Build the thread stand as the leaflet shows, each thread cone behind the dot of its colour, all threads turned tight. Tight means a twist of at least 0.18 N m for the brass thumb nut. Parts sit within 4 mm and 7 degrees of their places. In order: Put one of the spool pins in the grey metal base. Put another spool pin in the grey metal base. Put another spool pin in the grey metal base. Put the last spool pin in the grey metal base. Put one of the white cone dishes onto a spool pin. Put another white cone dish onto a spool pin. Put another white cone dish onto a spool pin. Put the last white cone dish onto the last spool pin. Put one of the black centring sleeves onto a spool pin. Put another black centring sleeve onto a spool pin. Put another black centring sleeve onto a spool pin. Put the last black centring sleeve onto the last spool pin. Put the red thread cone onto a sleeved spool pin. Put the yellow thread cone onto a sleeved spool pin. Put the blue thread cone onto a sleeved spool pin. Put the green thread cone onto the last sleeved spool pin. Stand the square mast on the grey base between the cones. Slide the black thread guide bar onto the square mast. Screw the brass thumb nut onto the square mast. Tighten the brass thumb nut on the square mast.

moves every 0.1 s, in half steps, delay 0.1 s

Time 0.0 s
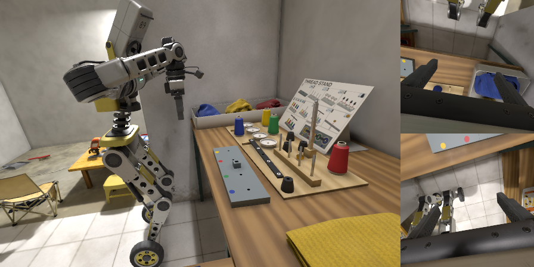C521 R478546423500600500509500400110e426507375 L462530514500600500491500600110e466490584

hold
B500500498
B500500493
B500500485
B500500477
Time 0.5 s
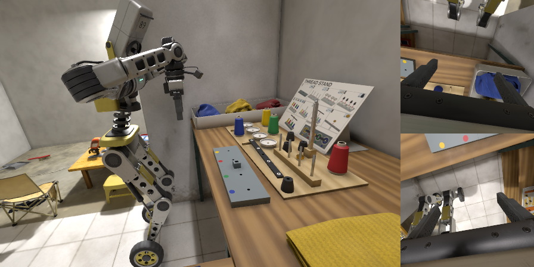C521 R476546421500600500507500400110e423507375 L462530512500600500493500600110e467490582

R498500499 B500500469
B500500462
B500500455
B500500449
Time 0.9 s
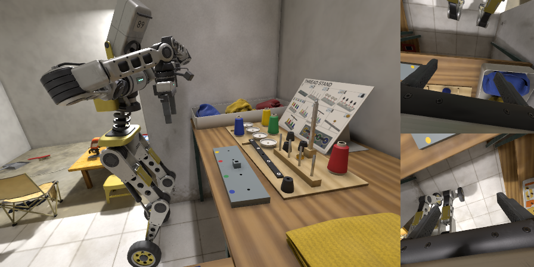C521 R467546412500600500496500400110e409507372 L463530504500600500504500600110e476490574

B500500443
R498500499 L500500497 B500500438
B500500433
B500500428
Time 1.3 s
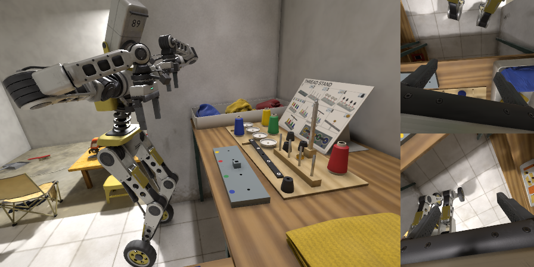C521 R449546400500600500478500402110e385508371 L462530491500600500522500598110e487490557

B500500424
B500500421
B500500419
B500500417
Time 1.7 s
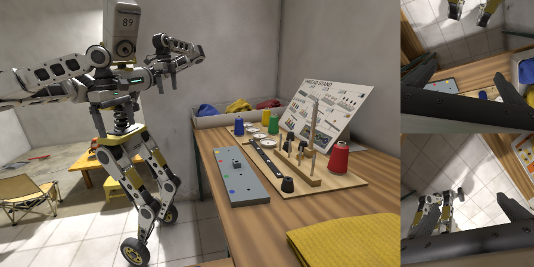C521 R424546390500600500456500410110e355508377 L457530475500600500544500590110e498490534

B501500416
B501500416
B500500416
B500500417
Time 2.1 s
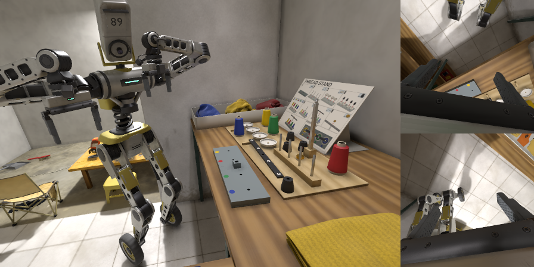C521 R395546385500600500435500424110e325508390 L449530460500600500565500576110e502490506

B500500418
B500500421
B500500424
B500500428
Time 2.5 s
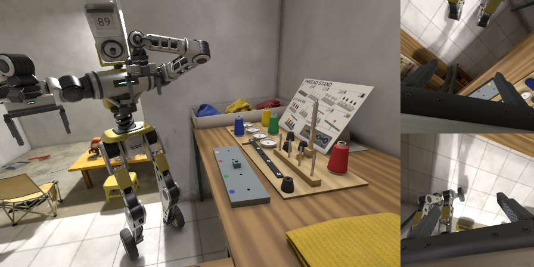C521 R367546388500600500419500442110e300508409 L437530448500600500581500558110e500490480

B500500433
B500500438
B500500443
B500500449
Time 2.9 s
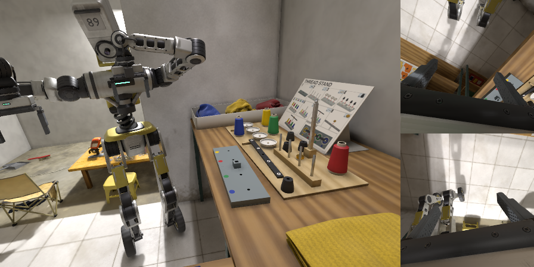C521 R346546395500600500409500458110e284508429 L426530440500600500591500542110e494490460

B500500455
L502500501 B500500462
R501500498 B500500470
B500500477
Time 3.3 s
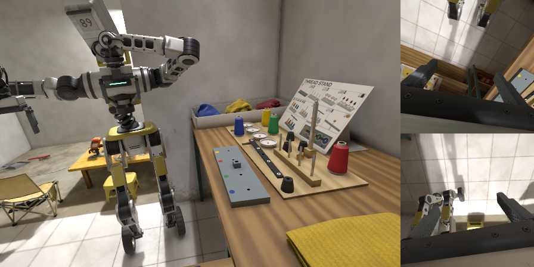C521 R333546402500600500405500470110e276508442 L419530437500600500595500530110e489490449

B500500484
R503500500 B500500492
B503500502
L503500500 B511500514
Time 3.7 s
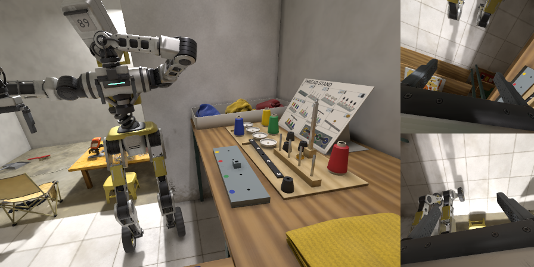C521 R332546403500600500404500472110e275507444 L417530436500600500596500528110e487490446

B522501527
B533501540
B543502551
R503500497 B550503561
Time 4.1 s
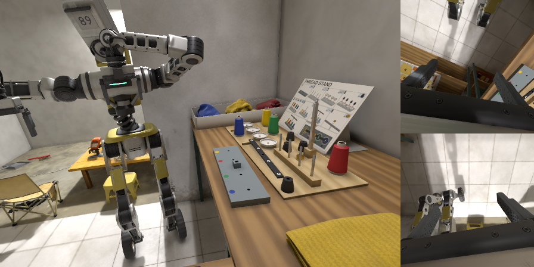C521 R347546384500600500408500461110e286507420 L429530427500600500592500539110e498490445

B556503568
B560504573
B563504576
L502500501 B563505577
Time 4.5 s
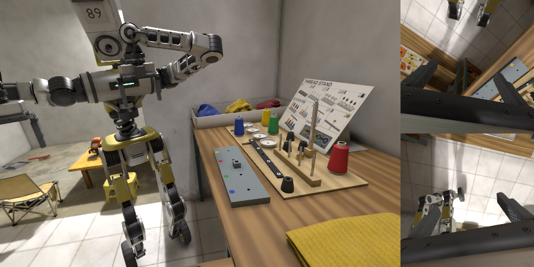C521 R383546353500600500418500443110e316507375 L454530413500600500582500558110e517490445

B560504574
R502500501 B556504569
B550503561
R499500502 B542502552
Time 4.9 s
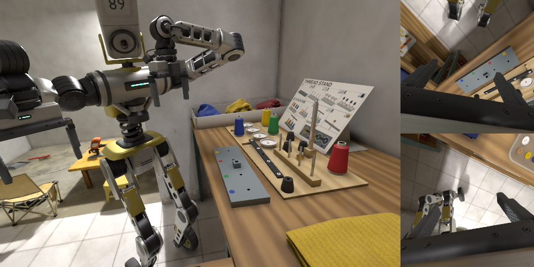C521 R424546332500600500432500427110e354507339 L480530405500600500568500573110e536490449

B533501541
B523501529
R497498500 B513501516
R494498500 L497500500
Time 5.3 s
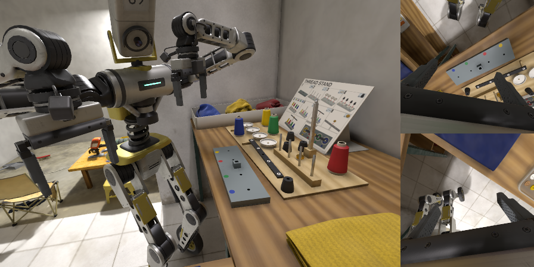C521 R443546325500600500439500421110e373507326 L493530403500600500561500579110e544490452

hold
R497500500
hold
hold
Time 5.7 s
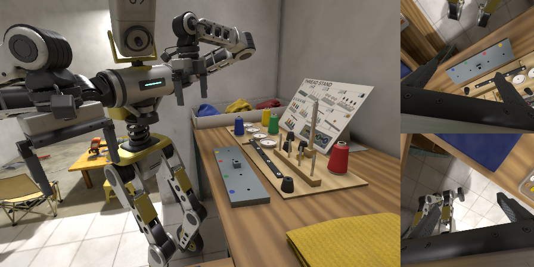C521 R443546325500600500439500421110e372507326 L492530403500600500561500579110e543490452

hold
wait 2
L500500497499500502500
L496502492496502502500
L494502485493504502500e499496502
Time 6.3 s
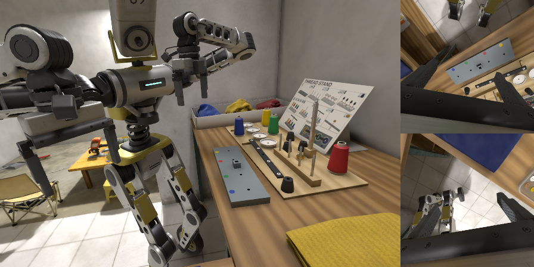C521 R443546325500600500439500421110e372507326 L492530402499600499561502579110e543491452

L494504479490506502500e497492503
L493504474486506504500e499492504
L491504467483508504500e500492506
L491502461481510505500e499492504
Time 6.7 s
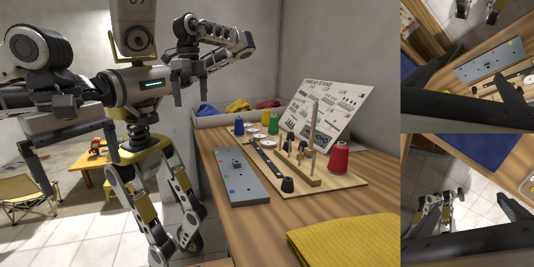C521 R443546325500600500439500421110e372507326 L491531397496599489565510575110e543489453

L490500455476512503500e498492506
L490498450472514505500e498492506
L490496444469516503500e498488509
L489492441466520503500e498486509
